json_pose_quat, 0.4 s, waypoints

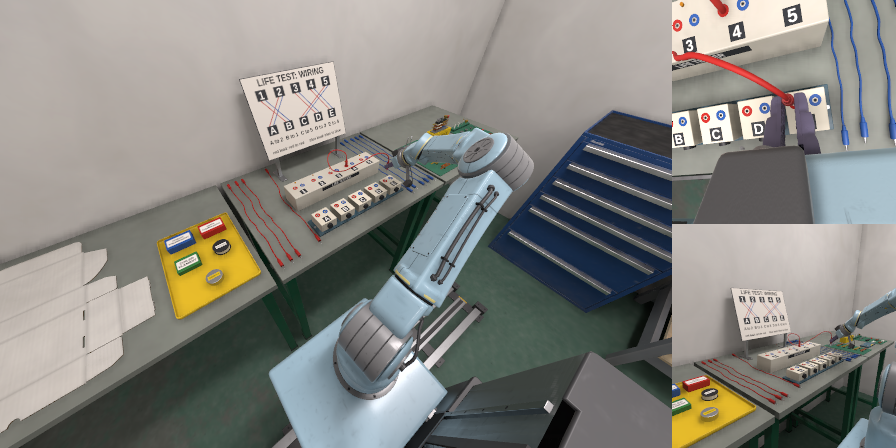R 505 -503 979, 71 0 -70, 0 -100 0, 11. Base. Camera 3 137 1497, 54 -40 -74, -60 -80 0
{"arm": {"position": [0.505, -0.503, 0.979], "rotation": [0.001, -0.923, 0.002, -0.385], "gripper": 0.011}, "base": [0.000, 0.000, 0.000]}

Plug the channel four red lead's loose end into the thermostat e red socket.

{"arm": {"position": [0.504, -0.505, 0.954], "rotation": [0.001, -0.923, 0.004, -0.385], "gripper": 0.000}}
